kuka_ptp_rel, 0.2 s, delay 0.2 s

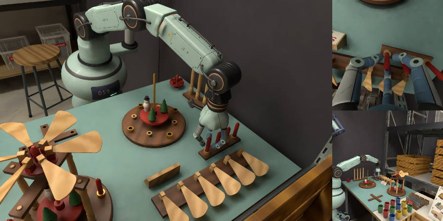R joints -12 55 47 -2 69 -63, 638 144 866, -1 0 -100, 24 97 0, 26, tips 0 -21 147, 18 10 147, -18 11 147. Torso joints 236. Base. Camera 1016 -296 1432, -65 44 -62, 54 84 4

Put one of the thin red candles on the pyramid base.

GRIP(10.0)
SET_thumb({thumb_x 0.0, thumb_y 9.1, thumb_z 0.0})
SET_index({index_x -8.3, index_y -5.1, index_z 0.0})
SET_middle({middle_x 8.0, middle_y -4.8, middle_z 0.0})
